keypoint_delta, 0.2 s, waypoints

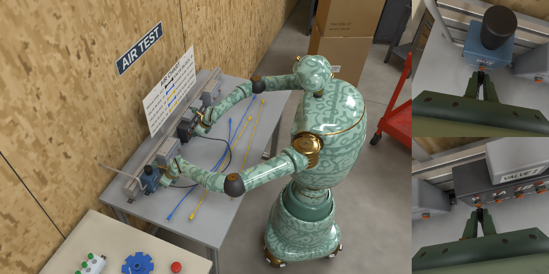R -132 1294 1273, -49 84 24, 43 -1 90, 13. L -280 1294 957, -47 85 22, 42 0 91, 13. Base. Camera 1358, -4 72 69, 100 6 0

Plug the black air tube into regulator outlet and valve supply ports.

R491501505504498510492498486 L491501503492498490504498514 B501500500
